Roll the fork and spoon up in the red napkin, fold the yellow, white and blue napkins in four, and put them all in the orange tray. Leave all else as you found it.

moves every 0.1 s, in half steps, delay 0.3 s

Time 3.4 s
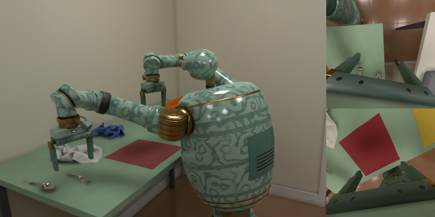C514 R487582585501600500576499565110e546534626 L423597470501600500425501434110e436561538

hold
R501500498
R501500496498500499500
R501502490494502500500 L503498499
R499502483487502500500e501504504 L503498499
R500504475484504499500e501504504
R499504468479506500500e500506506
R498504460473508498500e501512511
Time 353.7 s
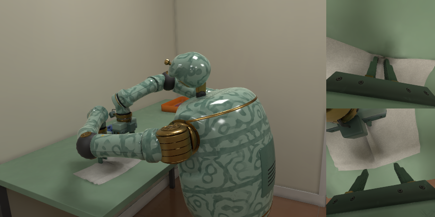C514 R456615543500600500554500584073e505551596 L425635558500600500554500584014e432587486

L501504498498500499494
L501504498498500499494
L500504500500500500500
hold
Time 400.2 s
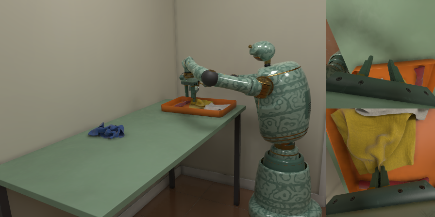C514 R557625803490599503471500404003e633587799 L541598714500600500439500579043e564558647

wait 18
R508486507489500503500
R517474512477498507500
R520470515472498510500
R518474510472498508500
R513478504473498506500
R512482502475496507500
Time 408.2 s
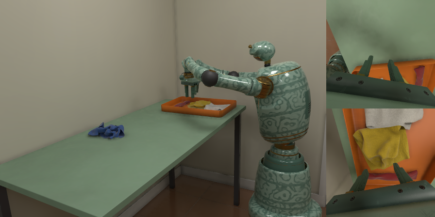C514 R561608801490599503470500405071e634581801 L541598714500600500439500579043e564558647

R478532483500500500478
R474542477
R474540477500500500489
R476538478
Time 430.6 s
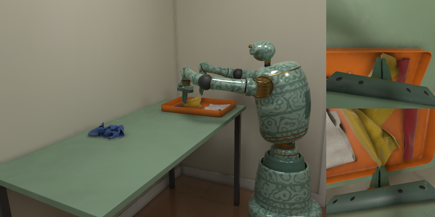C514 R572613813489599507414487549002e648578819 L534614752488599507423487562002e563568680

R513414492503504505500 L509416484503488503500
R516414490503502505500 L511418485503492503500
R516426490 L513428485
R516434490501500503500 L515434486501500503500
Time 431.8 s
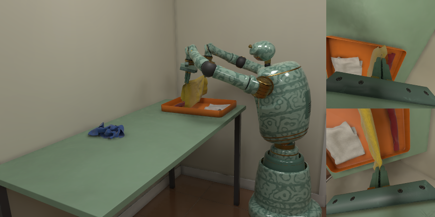C514 R580578808482598511417479552002e653555819 L540578744482598511417479552002e567548671

hold
hold
L500498500
hold
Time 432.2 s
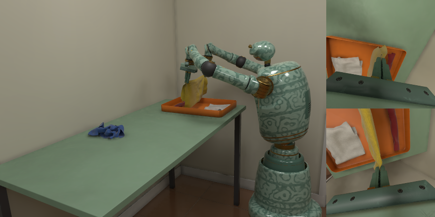C514 R580578808482598511417479552002e653555819 L540578744483598511417479552002e567548671

hold
hold
hold
hold
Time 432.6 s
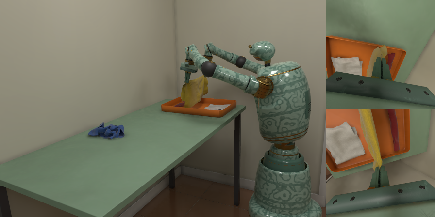C514 R580578808482598511417479552002e653555819 L539578744483598511417479552002e567548672

hold
hold
B500503500
B500511500
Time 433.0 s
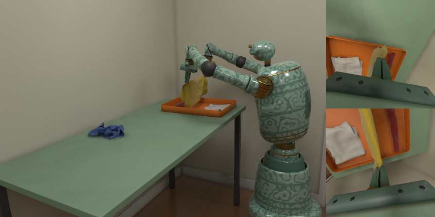C514 R580578808482598511417479552002e653555819 L539578744483598511417479552002e567548672

B500521500
L498500493 B500530499
B500538499
B500546499
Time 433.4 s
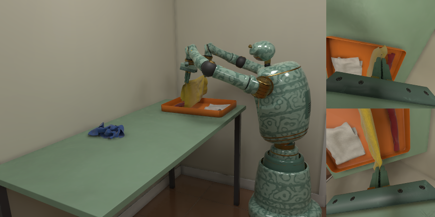C514 R579578806482598511417479552002e651555815 L538578742482598511417479553002e565548668

B500553499
B501559499
B501563499
B500565500
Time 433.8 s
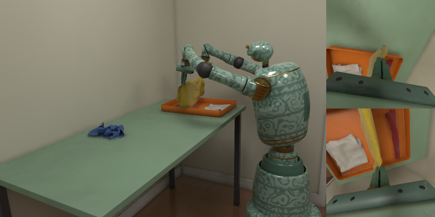C514 R570578791482598511417479552002e641555800 L529578728482598511417479553002e555548652

B500567499
B500566499
B501565499
R500500500 B501562499
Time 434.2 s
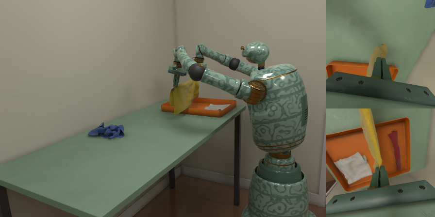C514 R555578769482598511417479552002e627555777 L515578706483598511418479553002e540548630

B500558499
B500553499
B500546500
B500539499
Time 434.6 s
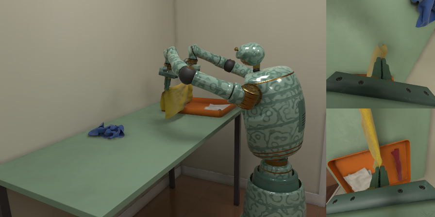C514 R541578747483598511418479553002e613555755 L500578683483598511418479553002e526548608

B500530500
B500521500
B500511500
hold
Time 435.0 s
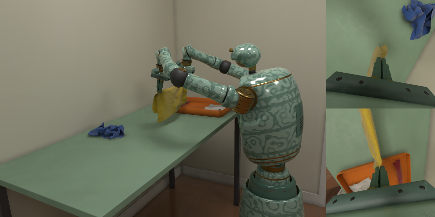C514 R531578731483598511418479553002e604555740 L490578668483598511418479553002e516548594

hold
hold
hold
hold
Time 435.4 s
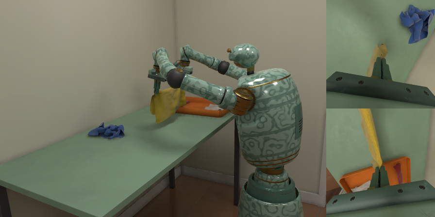C514 R529578728483598511418479553002e603555738 L488578664483598511418479553002e515548591

hold
hold
hold
hold
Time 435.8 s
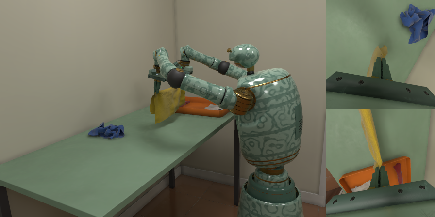C514 R529578728482598511418479553002e603555738 L488578665483598511418479553002e515548592

hold
hold
hold
hold
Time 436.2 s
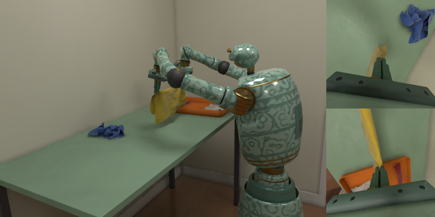C514 R529578728482598511418479553002e603555738 L488578665483598511418479553002e515548592

hold
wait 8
Re496514501
Re490522499
R516500490501500498500 L514500488498500499500
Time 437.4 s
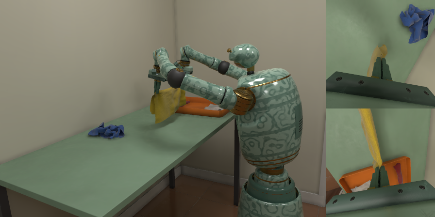C514 R529578728482598511418479553002e603555738 L488578665483598511418479553002e515548592

R542500473502500494500 L540500466492498498500
R565500462501500490500 L562502450489498496500
R570500459500502487500e541456515 L567502446489498496500
R570502459500502485500 L567504448487498494500
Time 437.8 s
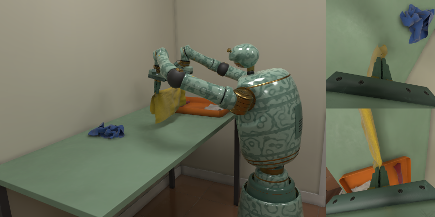C514 R533578725484598512417480553002e604556740 L492579662483598509418481553002e515546588

R570504459500502485500 L566504450487498494500
R568504458500500487500 L567502454489498494500
R568504458497500491500 L568504456492498493500
R566504458495500490500 L568506458493498489500
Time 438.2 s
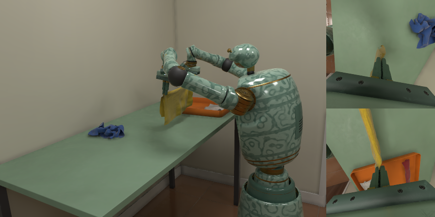C514 R547579717493599513416487553002e612548742 L505580651485599501417487554002e517542580

R565506460495500490500 L566506458493500489500
R561506460494500492500e536464499 L560506462494500492500
R553504466494500492500e547438485 L552506468496500492500e514482477
R547504471e553424473 L549504471496500492500e542444473
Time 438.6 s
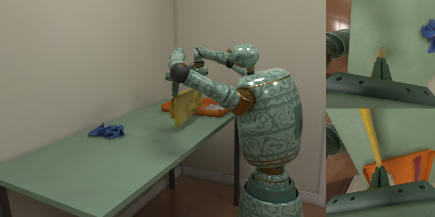C514 R559580709499599511416493553002e618544744 L517581643490599496416493553002e519539573

R534504479497500497500e541442477 L532500479497498495500e558426474
R518502491e521474488 L514498490501498498500e540452485
hold
hold
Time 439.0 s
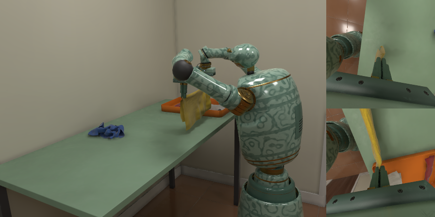C514 R570582702503600508415498553002e627531740 L528582636494600493415499553002e526529567

hold
hold
hold
hold
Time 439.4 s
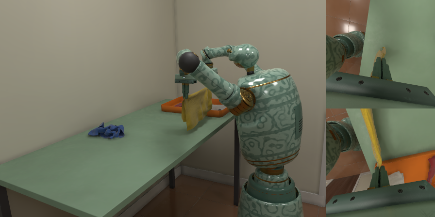C514 R570582702504600508415499553002e628530739 L528582636495600493415499553002e528527567

hold
L501498498
hold
hold
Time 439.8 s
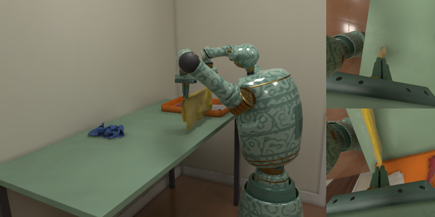C514 R570582702504600508415499553002e628530739 L528582636495600493415499553002e528527567

hold
hold
hold
hold
